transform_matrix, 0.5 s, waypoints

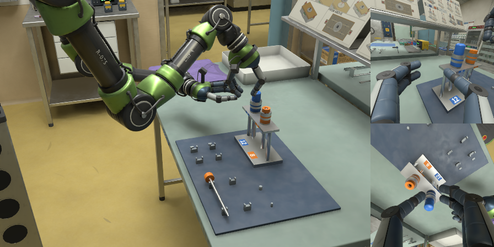R 603 -202 235, 15 0 -99, -60 79 -9, 26, tips 0 -21 144, 12 22 146, -12 21 146. L 664 -63 157, 69 -72 0, -72 -69 0, 45, tips 0 31 145, 12 -30 146, -12 -30 146. Base. Camera -81 -1025 735, 43 75 -50, 86 -51 -2
right matrix: -0.785 -0.602 0.148 0.603 -0.609 0.793 -0.005 -0.202 -0.115 -0.094 -0.989 0.235; gripper: 0.026; thumb: 0.000 -0.021 0.144; index: 0.012 0.022 0.146; middle: -0.012 0.021 0.146
left matrix: -0.004 -0.720 0.694 0.664 0.001 -0.694 -0.720 -0.063 1.000 -0.003 0.004 0.157; gripper: 0.045; thumb: 0.000 0.031 0.145; index: 0.012 -0.030 0.146; middle: -0.012 -0.030 0.146
base: 0.000 0.000 0.000

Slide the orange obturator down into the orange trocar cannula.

right matrix: -0.506 -0.843 -0.181 0.495 -0.694 0.523 -0.495 -0.241 0.512 -0.126 -0.850 0.176; gripper: 0.033; thumb: 0.000 -0.026 0.145; index: 0.012 0.025 0.146; middle: -0.012 0.025 0.146
left matrix: -0.004 -0.720 0.694 0.664 0.001 -0.694 -0.720 -0.063 1.000 -0.002 0.003 0.157; index: 0.012 -0.031 0.147; middle: -0.012 -0.031 0.147
